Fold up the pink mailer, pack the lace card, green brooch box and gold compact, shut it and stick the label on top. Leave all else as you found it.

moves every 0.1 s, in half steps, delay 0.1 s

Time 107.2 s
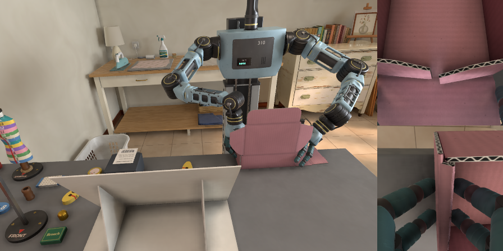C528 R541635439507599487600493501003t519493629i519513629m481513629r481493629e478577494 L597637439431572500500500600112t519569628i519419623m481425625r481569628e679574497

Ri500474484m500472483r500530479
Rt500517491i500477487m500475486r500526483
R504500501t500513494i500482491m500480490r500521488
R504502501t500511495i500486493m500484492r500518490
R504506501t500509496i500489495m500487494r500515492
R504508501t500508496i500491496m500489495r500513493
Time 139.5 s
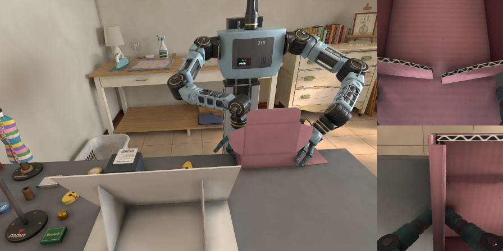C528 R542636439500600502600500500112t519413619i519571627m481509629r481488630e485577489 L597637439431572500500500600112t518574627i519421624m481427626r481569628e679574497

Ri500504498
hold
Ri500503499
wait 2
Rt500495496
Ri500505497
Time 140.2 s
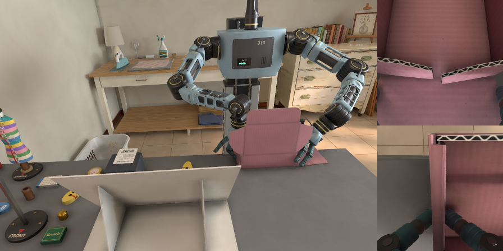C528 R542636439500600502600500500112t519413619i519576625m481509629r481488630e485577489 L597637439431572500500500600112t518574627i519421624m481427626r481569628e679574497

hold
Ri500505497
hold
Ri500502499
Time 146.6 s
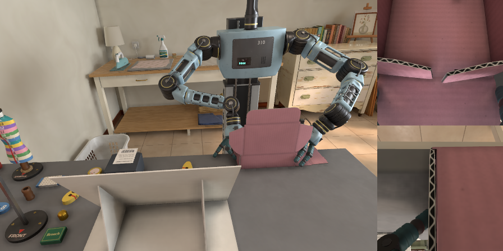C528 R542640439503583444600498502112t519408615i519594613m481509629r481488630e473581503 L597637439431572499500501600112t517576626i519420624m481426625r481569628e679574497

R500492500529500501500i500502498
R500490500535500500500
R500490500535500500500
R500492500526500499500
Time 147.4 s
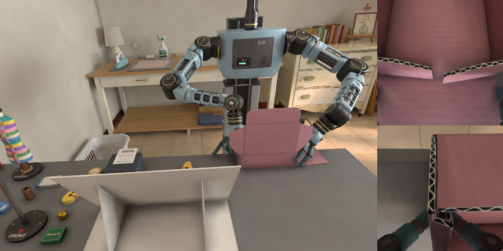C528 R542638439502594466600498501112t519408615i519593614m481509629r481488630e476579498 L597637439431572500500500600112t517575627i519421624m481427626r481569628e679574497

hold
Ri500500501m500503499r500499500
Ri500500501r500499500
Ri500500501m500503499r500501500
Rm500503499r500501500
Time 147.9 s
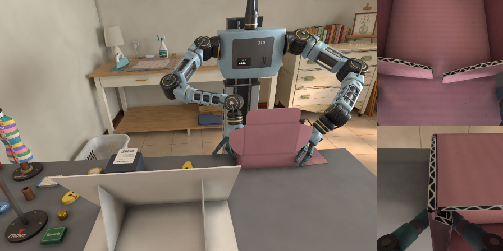C528 R542638439502594466600498501112t519408615i519592616m481513629r481486630e476579498 L597637439431572500500500600112t517574627i519421624m481427626r481569628e679574497

Ri500502498m500503499
Rm500503500
hold
hold
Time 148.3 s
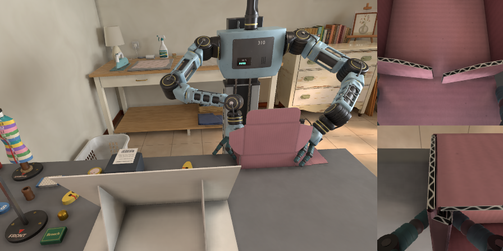C528 R542638439502594466600498501112t519408615i519593615m481517629r481486630e476579498 L597637439431572500500500600112t517574627i519421624m481427626r481569628e679574497

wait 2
L498508502
R500500500 L498512502
R501500494
R500500488
R501500482
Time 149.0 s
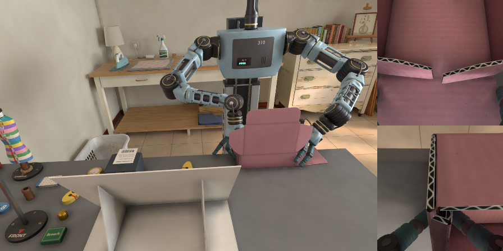C528 R542638439502594466600498501112t519408615i519593614m481517629r481486631e476579498 L597637439431572499500501600112t518574627i519421624m481426625r481569628e679574497

R500500480
R499500486
hold
R499500496
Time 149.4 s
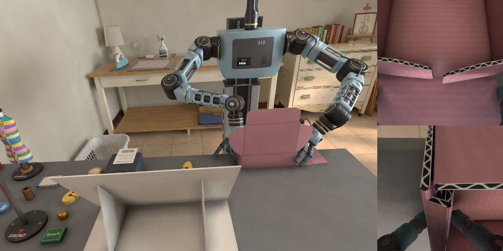C528 R542638436502594466600498501112t519408615i519593614m481518629r481486631e477579497 L597637439431572499500501600112t518574627i519421624m481426625r481570627e679575497

hold
hold
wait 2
R497500496496500501500
R496498491492500501500
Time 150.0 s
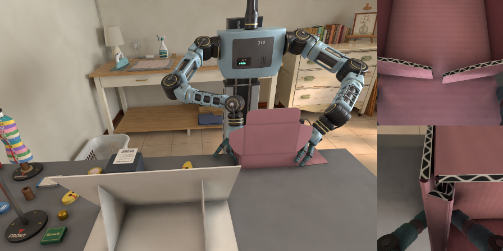C528 R542638436502594466600498501112t519408615i519593614m481518629r481486631e477579496 L597637439431572499500501600112t518574627i519421624m481426625r481570627e679575497

R497498486490500500500
R497498484488500500500
R498500488i500502498m500496500
hold
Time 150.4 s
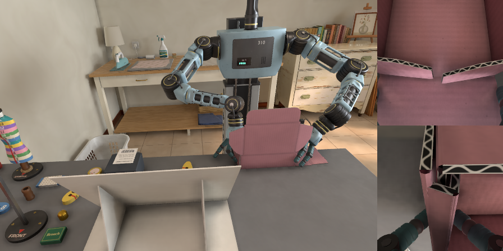C528 R542638434502592462600498501112t519408615i519593614m481518629r481486631e477579497 L597637439431572499500501600112t518574627i519421624m481426625r481570627e679575497

hold
Rm500496500
Rm500495500
Rm500494499
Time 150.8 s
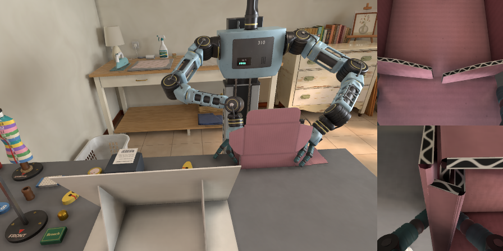C528 R542638433502591460600498501112t519408615i519595613m481516629r481487630e477579497 L597637439431572499500501600112t518574627i519421624m481426625r481570627e679575497

Rm500494498
Rm500497498
R498500498m500499499
Rm500501499
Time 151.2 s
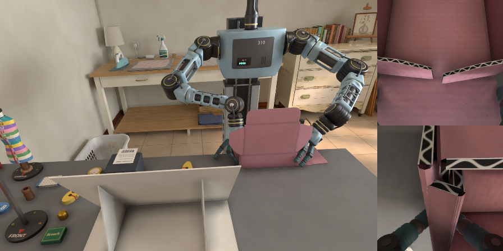C528 R542638433502591460600498501112t519408615i519595612m481513629r481487630e477579497 L597637439431572499500501600112t518574627i519421624m481426625r481570627e679575497

Rm500502499
Rm500502499
hold
Rm500499499
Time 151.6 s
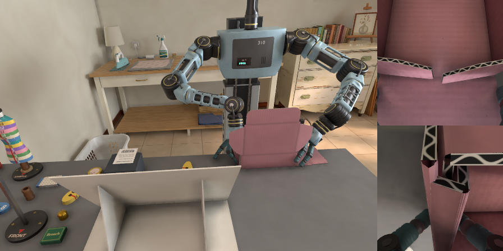C528 R542638433502591460600498501112t519408615i519595612m481517629r481487630e477579497 L597637439431572499500501600112t518574627i519421624m481426625r481570627e679575497

Rm500496499
Rm500496500
Rm500497501r500507497
Rm500497501
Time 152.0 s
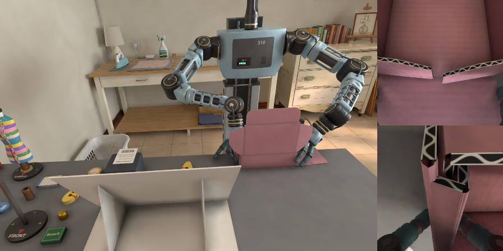C528 R542638433502591460600498501112t519408615i519595612m481516629r481487630e477579497 L597637439431572499500501600112t518574627i519421624m481426625r481570627e679575497

Rm500493497r500507497
Rr500507497
Rr500507497
Rm500495498r500507497
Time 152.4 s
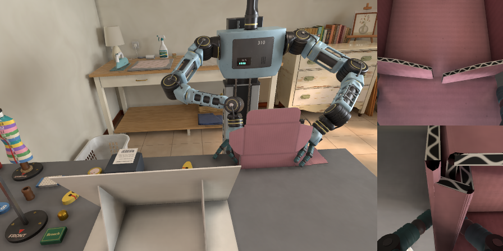C528 R541638432502591460600498501112t519408615i519595612m481514629r481489629e477579497 L597637439431572499500501600112t518574627i519421624m481426625r481570627e679575497

Rm500496499
hold
Rm500497499
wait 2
Rm500493497r500507497
hold
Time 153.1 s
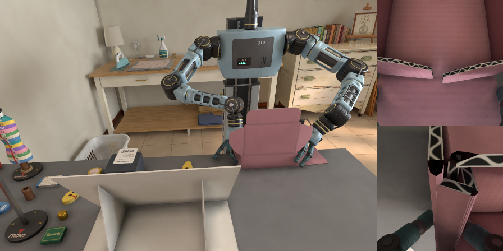C528 R541638432502591460600498501112t519408615i519595612m481513628r481490629e477579497 L597637439431572499500501600112t518574627i519421624m481426625r481570627e679575497

hold
hold
Rm500495498r500508497
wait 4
R500502502490500500500
R500504502480500500500
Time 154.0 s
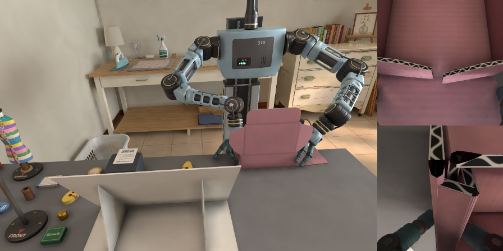C528 R541638432502591460600498501112t519408615i519595612m481512628r481490629e477579497 L597637439431572499500501600112t518574627i519421624m481426625r481570627e679575497

R500508502474500501500
R500510502476500500500
R502508502482500499500
hold
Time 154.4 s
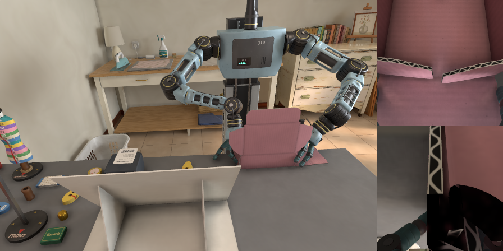C528 R541639432502586449600498501112t519408615i519595612m481512628r481490629e476580499 L597637439431572499500501600112t518574627i519421624m481426625r481570627e679575497

hold
hold
hold
R500498498490500502500i500501499
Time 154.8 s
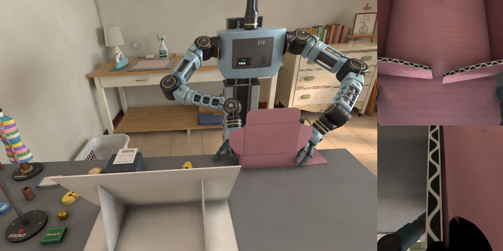C528 R541639432502584445600498501112t519408615i519595612m481512628r481490629e475581500 L597637439431572499500501600112t518574627i519421624m481426625r481570627e679575497

R499492494482500501500m500496499
R498486490474502503500
R500484488470502504500m500496498r500505498
R500488492476502502500m500495498
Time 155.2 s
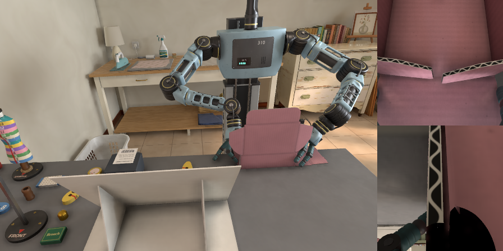C528 R541638431501578437600499500112t519408615i519596612m481512628r481491629e475582501 L597637439431572499500501600112t518574627i519421624m481426625r481570627e679575497

hold
hold
R500498500
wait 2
R500504500496500501500
R500508498494500501500
